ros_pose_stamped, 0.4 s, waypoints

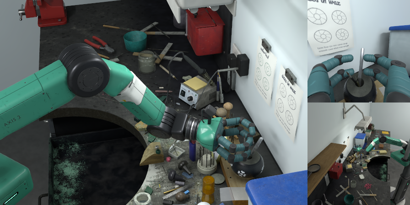R 572 569 128, 96 26 -5, 26 -97 -4, 20, tips 18 -19 131, 18 18 130, -18 18 130, -18 -19 130. Camera 911 -319 933, -48 65 -58, 82 57 -4
pose: {position: {x: 0.5715, y: 0.5690, z: 0.1284}, orientation: {x: -0.722, y: -0.082, z: -0.680, w: 0.102}}
gripper: {position: 0.0205}
thumb: {thumb_x: 0.0184, thumb_y: -0.0187, thumb_z: 0.1306}
index: {index_x: 0.0184, index_y: 0.0178, index_z: 0.1302}
middle: {middle_x: -0.0184, middle_y: 0.0181, middle_z: 0.1303}
ring: {ring_x: -0.0184, ring_y: -0.0187, ring_z: 0.1303}

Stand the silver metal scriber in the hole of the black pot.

pose: {position: {x: 0.5697, y: 0.5688, z: 0.1521}, orientation: {x: -0.722, y: -0.082, z: -0.680, w: 0.102}}
gripper: {position: 0.0213}
thumb: {thumb_x: 0.0184, thumb_y: -0.0188, thumb_z: 0.1307}
index: {index_x: 0.0184, index_y: 0.0181, index_z: 0.1304}
middle: {middle_x: -0.0184, middle_y: 0.0190, middle_z: 0.1309}
ring: {ring_x: -0.0184, ring_y: -0.0191, ring_z: 0.1303}
